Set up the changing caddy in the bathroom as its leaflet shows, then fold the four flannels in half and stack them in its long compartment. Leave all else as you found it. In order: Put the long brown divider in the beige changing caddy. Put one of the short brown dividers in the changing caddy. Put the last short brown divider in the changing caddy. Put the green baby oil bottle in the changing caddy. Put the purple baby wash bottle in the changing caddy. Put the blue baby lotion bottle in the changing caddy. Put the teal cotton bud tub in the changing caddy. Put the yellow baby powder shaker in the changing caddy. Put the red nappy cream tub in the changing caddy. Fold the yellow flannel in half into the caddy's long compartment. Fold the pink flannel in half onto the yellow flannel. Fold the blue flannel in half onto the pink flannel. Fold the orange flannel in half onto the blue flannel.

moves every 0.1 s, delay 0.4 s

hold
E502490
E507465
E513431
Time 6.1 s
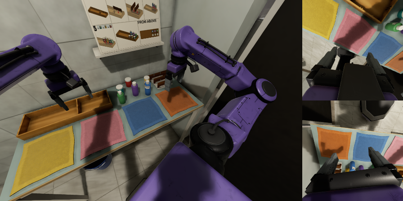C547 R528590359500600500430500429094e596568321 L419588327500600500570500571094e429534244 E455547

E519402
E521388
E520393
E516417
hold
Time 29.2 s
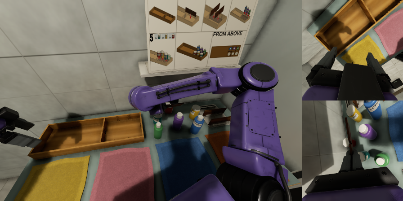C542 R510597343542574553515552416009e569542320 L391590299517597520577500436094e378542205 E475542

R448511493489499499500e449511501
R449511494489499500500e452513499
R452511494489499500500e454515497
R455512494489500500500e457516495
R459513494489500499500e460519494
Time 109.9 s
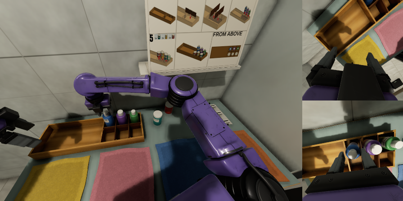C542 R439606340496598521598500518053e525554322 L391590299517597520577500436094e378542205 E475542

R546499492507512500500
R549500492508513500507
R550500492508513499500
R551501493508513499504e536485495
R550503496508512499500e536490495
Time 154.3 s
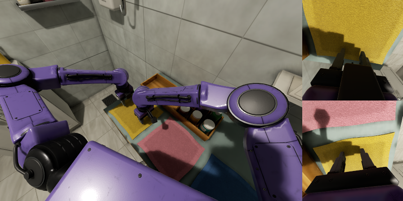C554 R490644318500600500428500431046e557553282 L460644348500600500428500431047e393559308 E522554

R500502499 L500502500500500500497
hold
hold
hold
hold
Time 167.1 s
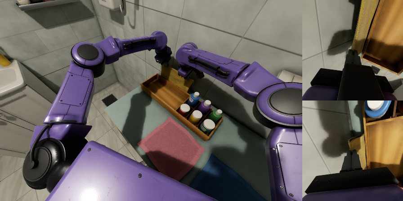C554 R555611372533589531435545439005e572550280 L525611403533589531436545438004e447553328 E522554

hold
hold
hold
hold
hold
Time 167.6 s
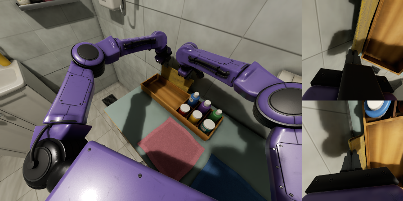C554 R555611372533589531435545439005e572550280 L525611403533589531436545438004e447553328 E522554

hold
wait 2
R497501497500500500500 L497502497500500501500
R493503493499500501500 L493504493499500501500
R487506488498500502500 L488506488498500502500
R484508484497500503500 L484507485497500503500
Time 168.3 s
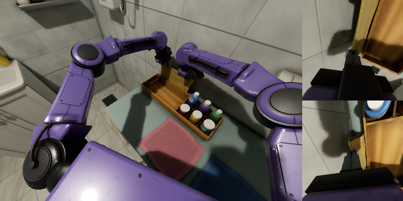C554 R555611372533589531435545439005e572550280 L525611403533589531436545438004e447553328 E522554

R482510482497500503500e505499499 L481509483497500504500
R482510482497500504500 L481510482496500504500
R482511483496500504500 L482511483496500504500
R483512484496500504500 L483513484496500504500
R484514484496500504500 L484513485496500504500
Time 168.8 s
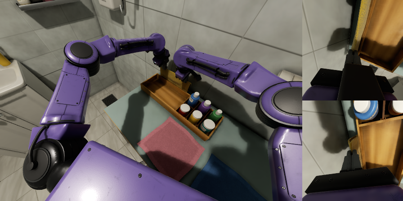C554 R549614367530591528434541437005e573548279 L520614398529591528434541437004e442550327 E522554

R484515485496500504500 L484515485496500504500
R486517486496500504500 L486517486496500504500e490504500
R487518488496500504500 L487518488496500504500
R488519488496500504500 L488519489496500504500
R489518489495500505500 L488519489496500504500
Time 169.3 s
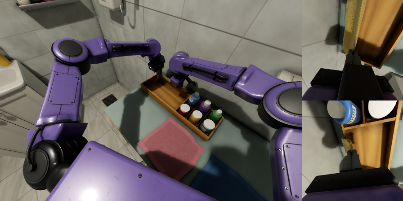C554 R541620359524594523431533435005e574548279 L512620390524594523432533435004e435549326 E522554

R490518489495500505500 L489518489496500505500
R490518490496500505500e503511503 L490517490496500505500
R491518491496500504500e503513503 L491517491496500505500
R492518492496500504500 L492518492496500504500
R493517493496500504500 L493518493496500504500
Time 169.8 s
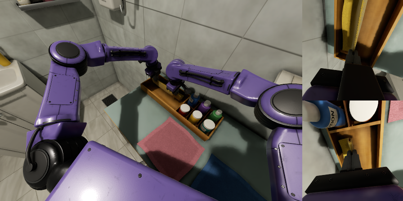C554 R536629354517597516430524433005e574551280 L506629385518597517430525433004e433551326 E522554

R493517493496500504500 L493517494496500504500
R494516494497500504500 L494516494496500504500
R494515494497500504500 L494515494496500504500
R494512494497500504500 L494513494497500504500
R494511494497500503500 L493511494497500504500
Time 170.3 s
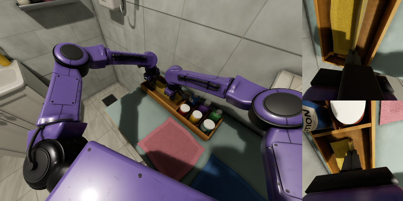C554 R532637350511599510428515432005e574557281 L503637381511599511429516432004e434553327 E522554

R494509494497500503500 L493509494497500503500
R494508494497500503500 L494507494497500503500
R495507495 L495506495
R496506496498500502500 L496506496498500502500
hold
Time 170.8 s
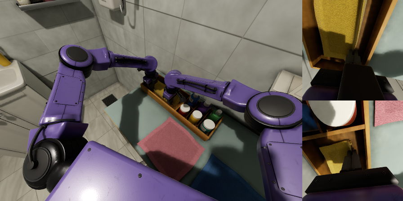C554 R529643348506600506428508431005e575560282 L499643378506600506428508431004e435555328 E522554

hold
hold
hold
R500500499498500501500 L500499500499500501500
R500497500498500501510 L500496500499500502510
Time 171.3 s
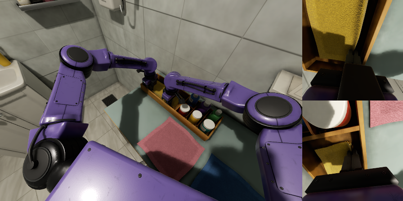C554 R527644346504600504428505431005e575561282 L498644377504600504428505431005e435555328 E522554

R500497500498500501506 L500496501498500502506
R500497501499499501505 L500498501498500501505
R500498500499499501500 L500499501499500501500
R501499500499500501500 L501499500
L501499500500500501500
hold
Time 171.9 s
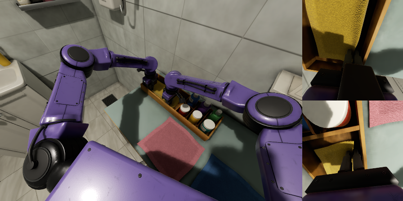C554 R527643346502600502428503431021e575561282 L498643377502600502428503431020e436555328 E522554

hold
hold
R500496500 L500496500
R500493500 L500492500e497500500
R500488500500500501500 L500487500499500500500
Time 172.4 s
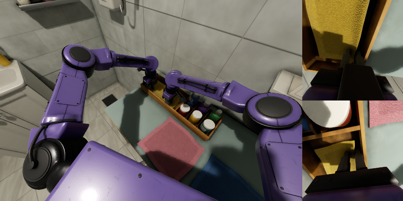C554 R528643346501600501428502431020e575561282 L498643377501600501428502431020e437555328 E522554

R499484499499500501500e504496498 L499485499
R499481498 L499481499499500501500
R499479497499500501509 L499479497499500501509
R498476494 L498476494
R497473490500500500520 L497474490500500500513
R495470486500500500500 L495471485
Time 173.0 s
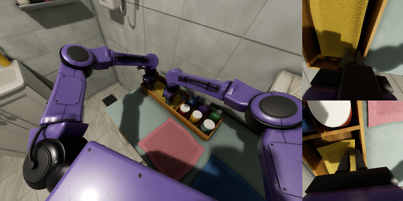C554 R527638346501600501428501431020e576559281 L498638377501600501428501431020e436553327 E522554

R494470483500500500506 L494470483500500500506
R495474484e507484492 L495473485
R497480488499500500500 L497480488
R499489494 L498489493
hold
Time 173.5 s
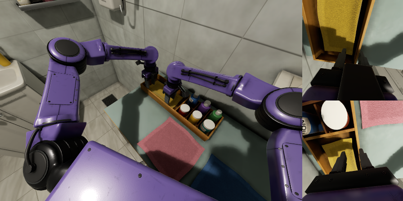C554 R526626342500600501428500431046e578550278 L497627373500600500428501431046e431545324 E522554

hold
hold
B500500495
B500500481
L501500500 B500500463
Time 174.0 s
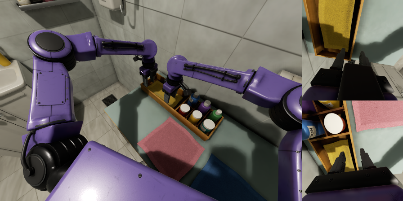C554 R525619338500600500428500431046e580547277 L495620369500600500428500431046e429542322 E522554

R502500499 L503500500 B500500452
L504499499500500501500 B500500453
L501499499 B500500465
B500500484
R497500500 L496500501
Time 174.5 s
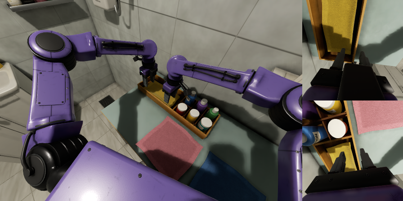C554 R525620338500600500428500431046e581547275 L496620369501600500428500431046e432542323 E522554

R497500501
hold
L501500499
hold
hold
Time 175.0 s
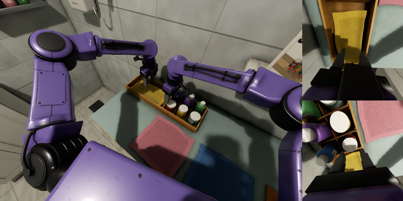C554 R525620338500600500428500431046e580547277 L496619369500600500428500431046e430542322 E522554

hold
hold
hold
hold
R500500491 L499500491
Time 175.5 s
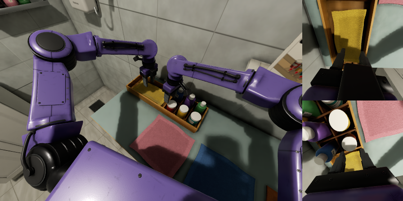C554 R525620338500600500428500431046e580547277 L495620369500600500428500431046e429542322 E522554

R499500481500499500500 L498500480500499500500
R500499468500498500500 L498499466500498500500
R500499458500498500500e520486485 L498498456500498500500
R500499453500498500500e521486483 L497499451500498500500
R499499452500498500500e520487483 L497500449500497500500
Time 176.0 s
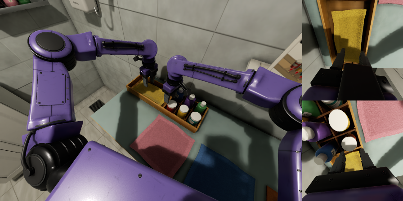C554 R525620336500600500428500431046e581546275 L495620367500600500428500431046e428541321 E522554

R499500452499497500500e518487483 L497500450
R500501452499497500500e516488484 L498501450499498500500
R502503453e515490484 L499503451499498500500
R503506454500498500500e514492485 L500506452499498500500
R505509456499498500500e513495486 L503509454500498500500
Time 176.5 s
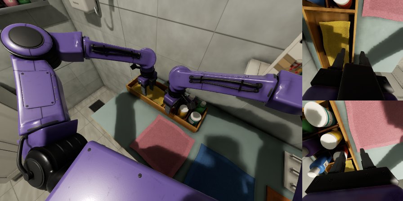C554 R525619317500600501430500428046e590539268 L494619346500600501431501428046e420535316 E522554

R506512457499498500500e513497487 L504512456500498500500
R508515459e512499489 L506515458
R509517461500499500500e512500490 L507517460499499500500
R509518463500499500500 L508518462499499500500
R509518465 L508519464e524497505
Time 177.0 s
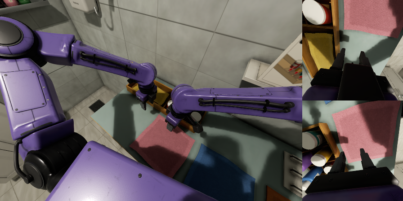C554 R526622296500600500433500426046e597536261 L494622324500600501433501426046e420531312 E522554

R508519469499499500500 L507519467499499500500e525498506
R506521473 L506520471e526500506
R504523481 L504523480e524503507
R502524489500499500500 L503525489e521506508
R501524495 L501524496e517508508
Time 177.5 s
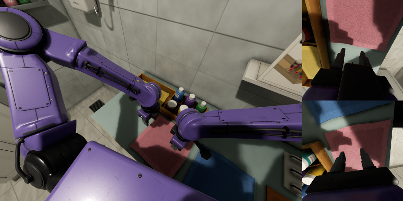C554 R530630278500600501434500425046e602536257 L498630306500600500434500425046e430529314 E522554

R500521499 L500521499e514508507
R500517500 L500517500e510508506
R500514500 L500514500e508507505
R500511500 L500510500e506505504
R500508500 L500507500e505503503
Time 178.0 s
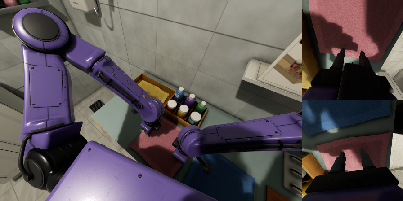C554 R531641271500600500435500424046e601541261 L499641299500600500435500424046e439531317 E522554

R500505500 L500505500e504502502
R500503499 L500504500e503502501
R500502500 Le501501500
hold
hold
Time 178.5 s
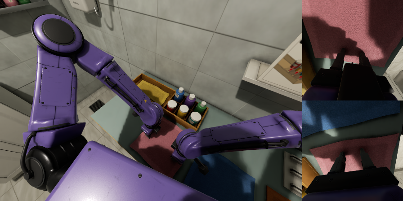C554 R532647271500600500435500424046e600543264 L499647299500600500435500424046e443533319 E522554

hold
R500501500500500500493 L500501500500499500492
hold
hold
R500501500500500500497
R500501500500500500490 L499501500500500500492
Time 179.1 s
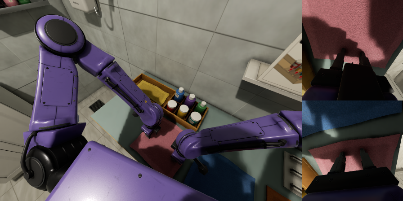C554 R532647271500600500435500424046e600544264 L499647299500600500435500424046e443533319 E522554

hold
hold
hold
R500501500500500500493 L500501500500500501492
hold
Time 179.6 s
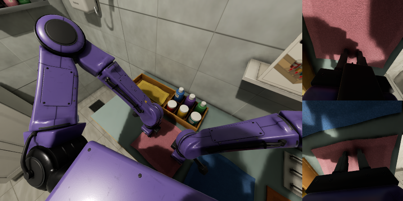C554 R531647271500600500435500424030e600543264 L499647299500600500435500424031e443533319 E522554

hold
hold
R500501500500500500492 L500501500500500500492
hold
R500501500500500500493 L499501500500500500493
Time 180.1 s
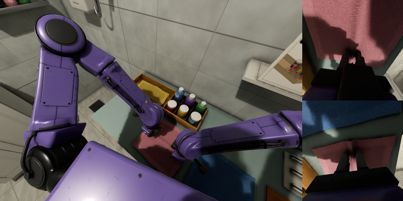C554 R532647271500600500435500424024e600543264 L499647299500600500435500424024e443533319 E522554

hold
R500501500499500500495 L499501500500500500495
hold
hold
hold
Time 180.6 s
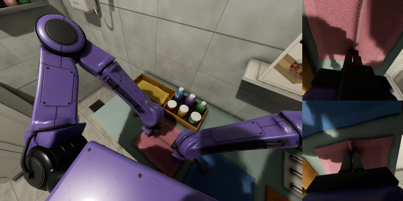C554 R531647271500600501435500424009e600543264 L499647299500600500435500424009e443533319 E522554

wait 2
R501498500 L500498500
R501494500 L500494501
R501488500 L500488501
R500484500 L500484501
R500481501 L500480501
R500479502e506491489 L501478502e484494494
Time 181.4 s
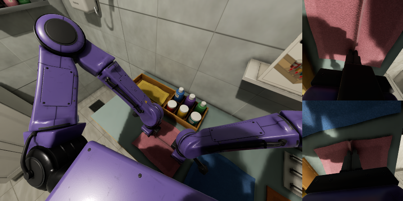C554 R532646271500600500435500424005e600543263 L499646299500600500435500424005e443533318 E522554

R501476503e507490487 L501476504500501500500
R501474504500501500500e507490486 L501475505
R501472505e505488485 L501473506
R501471506e504488484 L502471507500501500500
R500469507500501500500e504488484 L502468508
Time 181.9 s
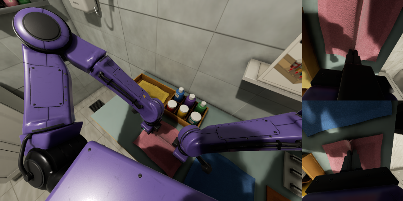C554 R532637272500600500435500424005e602538259 L500637300500600500435500424005e436529316 E522554

R500467507500502500500e503489484 L502467509
R501466507e503489484 L502466509500501500500
R501465507e502489485 L502466509500502500500
R501465508500501500500e501489485 L502465509
R500467507500502500500e500490487 L502466509500502501500
